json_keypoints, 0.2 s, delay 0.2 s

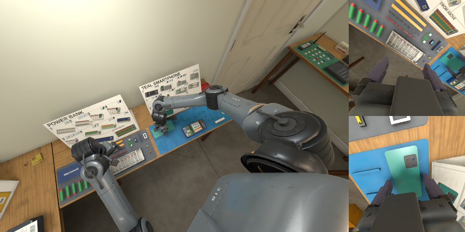R 443 -226 30, 0 0 -100, 91 -42 0, 84. L 495 87 221, 0 0 -100, 0 -100 0, 94. Base. Head -52 66. Camera 197 -47 902, 25 -32 -91, -79 -62 0
{"right": {"points": [442.6, -225.7, 150.5, 395.5, -204.1, 30.3, 490.0, -248.3, 30.6]}, "left": {"points": [495.3, 86.7, 341.3, 495.3, 29.7, 221.3, 495.3, 143.7, 221.3]}, "base": [0.0, 0.0, 0.000], "head": [-0.906, 1.152]}

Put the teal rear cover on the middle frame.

{"right": {"points": [442.0, -225.4, 137.0, 394.8, -203.8, 16.9, 489.3, -248.0, 17.1]}, "left": {"points": [495.4, 86.7, 341.3, 495.3, 29.7, 221.3, 495.3, 143.7, 221.3]}, "base": [0.0, -0.1, 0.000]}
